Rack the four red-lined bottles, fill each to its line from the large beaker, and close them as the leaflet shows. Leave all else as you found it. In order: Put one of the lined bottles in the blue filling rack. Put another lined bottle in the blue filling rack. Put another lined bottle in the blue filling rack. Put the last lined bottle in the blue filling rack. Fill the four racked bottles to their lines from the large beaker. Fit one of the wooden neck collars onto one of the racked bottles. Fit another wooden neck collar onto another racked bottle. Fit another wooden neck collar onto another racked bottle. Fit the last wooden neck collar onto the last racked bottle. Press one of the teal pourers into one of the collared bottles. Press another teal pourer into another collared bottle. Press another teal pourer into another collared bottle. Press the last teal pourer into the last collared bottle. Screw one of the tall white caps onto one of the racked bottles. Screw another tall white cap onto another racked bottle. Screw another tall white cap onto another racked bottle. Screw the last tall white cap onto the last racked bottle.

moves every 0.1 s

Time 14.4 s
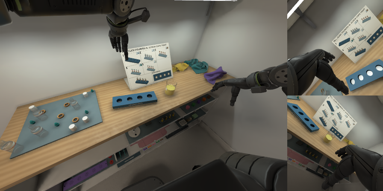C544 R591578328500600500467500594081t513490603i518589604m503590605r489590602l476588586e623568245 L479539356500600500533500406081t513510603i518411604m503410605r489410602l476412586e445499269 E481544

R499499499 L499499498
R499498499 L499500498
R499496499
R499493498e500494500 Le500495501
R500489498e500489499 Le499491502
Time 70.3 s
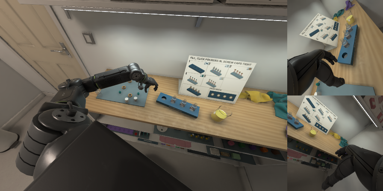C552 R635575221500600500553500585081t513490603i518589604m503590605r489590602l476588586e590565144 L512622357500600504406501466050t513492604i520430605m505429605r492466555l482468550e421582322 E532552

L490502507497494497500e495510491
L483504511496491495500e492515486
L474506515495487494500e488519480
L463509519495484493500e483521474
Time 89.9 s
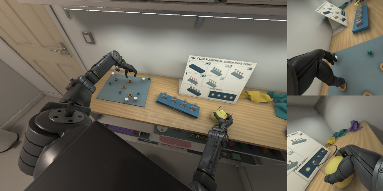C552 R627642322515526595599500484063t513503605i518579606m503579605r489579602l477576591e551625225 L475628400500600500405500470050t513492605i520429605m505429605r492466556l482467550e428582325 E532552

R501496498t502539492i499481500m500486499l500497501
R500490498i500481500r501493501e509501493
R501481495e515502486
R502471490e520503478
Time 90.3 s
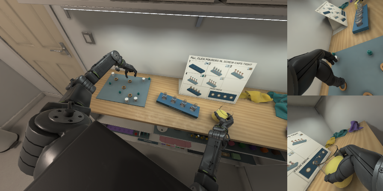C552 R627640322515526595599500484062t514504605i517578606m503579605r489579602l477575592e553625223 L475628400500600500405500470050t513492605i520429605m505429605r492466556l482467550e428582325 E532552

R503467479e522503469
R504466467e524503458
R505468457e523501450
R505470451e522499446
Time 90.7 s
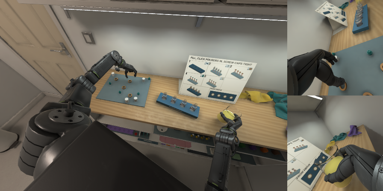C552 R628630314516526595599500484062t514504605i517578606m503579605r489579602l477575592e559627212 L475628400500600500405500470050t513492605i520429605m505429605r492466556l482467550e428582325 E532552

R505473450t500538492r501494500l501498500
R505476454
R504480462
R504484470l501500500
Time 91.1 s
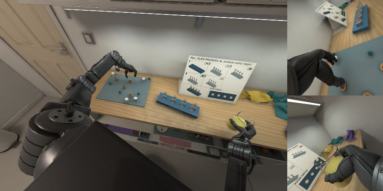C552 R629624302515526595599500484062t513504605i517578606m503579605r489579602l477575591e564626197 L475628400500600500405500470050t513492605i520429605m505429605r492466556l482467550e428582325 E532552

R502489479
hold
hold
Rl500498501
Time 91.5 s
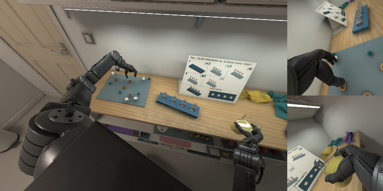C552 R630620295515526595599500484062t512504605i517578606m503579605r489579602l477576591e565625192 L475628400500600500405500470050t513492605i520429605m505429605r492466556l482467550e428582325 E532552

hold
hold
B500502500
B498508500
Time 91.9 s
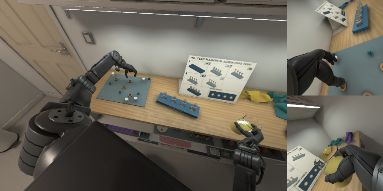C552 R630621295515526595599500484062t512504605i517578606m503579605r489579602l477576592e565625192 L475628400500600500405500470050t513492605i520429605m505429605r492466556l482467550e428582325 E532552

B496517500
B494527500
B492535501
B490543501
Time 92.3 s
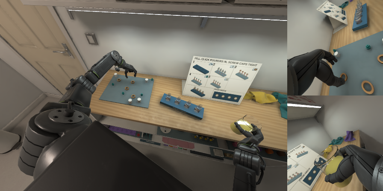C552 R630621295515526595599500485062t512504605i517578606m503579605r489579602l477576592e564625193 L474627400500600500405500470050t513492605i520429605m505429605r492466556l482467550e427582326 E532552

R498498500 B488550501
B487556500
B486561500
B485564501
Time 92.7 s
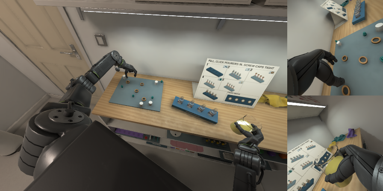C552 R630621295515526595599500484062t512504605i517578606m503579605r489579602l477576592e565625192 L475627400500600500405500470050t513492605i520429605m505429605r492466556l482467550e427582326 E532552

B485566501
B485566501
B485565501
B485563501
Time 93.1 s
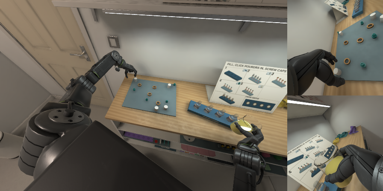C552 R630620295515526595599500484062t512504605i517578606m503579605r489579602l477576592e565625192 L475628400500600500405500470050t513492605i520429605m505429605r492466556l482467550e428582325 E532552

B486560500
B487555500
B489548501
B490541501
